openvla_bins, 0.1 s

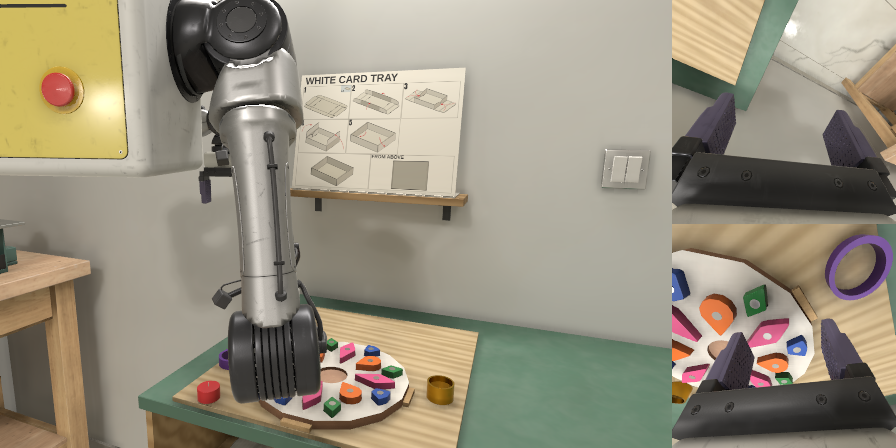R -117 213 842, -1 98 18, -70 -13 70, 72. L -244 -59 1016, -1 98 18, -100 -2 6, 94. Base. Camera 1290, 1 -98 -18

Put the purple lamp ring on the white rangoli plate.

116 130 133 128 114 126 196 128 128 128 128 128 128 255 128 128 128
